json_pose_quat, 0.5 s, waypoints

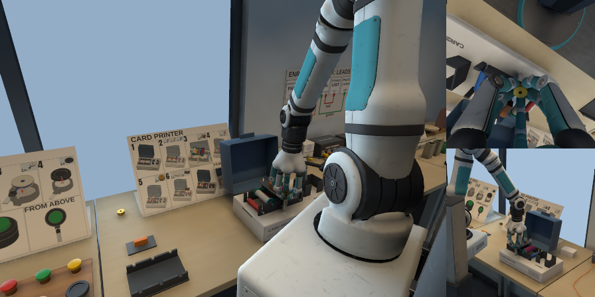R 310 -202 140, 0 0 -100, 66 75 0, 20, tips 0 -18 146, 16 -6 146, 11 14 146, -11 15 146, -18 -5 147. Base. Camera -18 434 567, 64 -67 -37, -72 -69 1
{"arm": {"position": [0.310, -0.202, 0.140], "rotation": [0.001, 0.351, 0.936, 0.001], "gripper": 0.020, "thumb": [0.000, -0.018, 0.146], "index": [0.016, -0.006, 0.146], "middle": [0.011, 0.014, 0.146], "ring": [-0.011, 0.015, 0.146], "little": [-0.018, -0.005, 0.147]}, "base": [0.000, 0.000, 0.000]}

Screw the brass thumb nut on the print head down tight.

{"arm": {"position": [0.310, -0.202, 0.141], "rotation": [0.001, 0.779, 0.627, -0.001], "gripper": 0.006, "thumb": [0.000, -0.007, 0.141], "index": [0.002, -0.001, 0.138], "middle": [0.001, 0.004, 0.139], "ring": [-0.002, 0.003, 0.137], "little": [-0.001, -0.002, 0.137]}}
